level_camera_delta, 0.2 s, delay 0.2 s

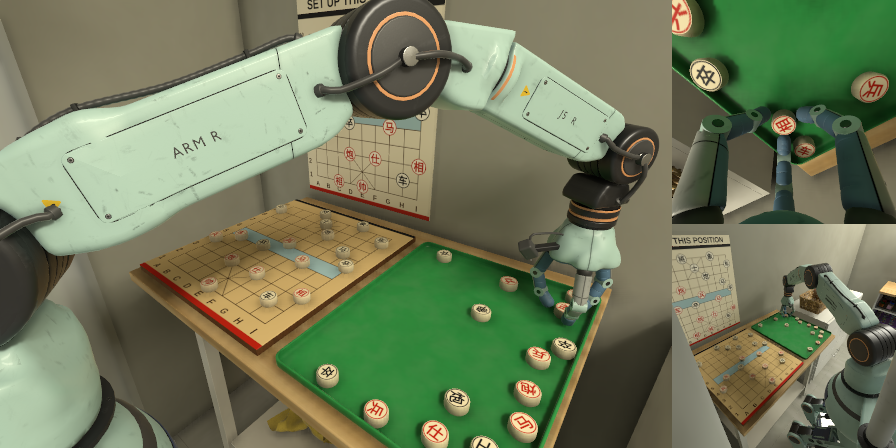R 350 391 490, -1 100 1, 36 0 93, 36, tips 0 -26 147, 22 12 147, -22 13 147. Base. Camera 413, -2 43 90, 100 4 0

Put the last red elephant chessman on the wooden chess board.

R500502500500500500476t500508500i494496500m506496500
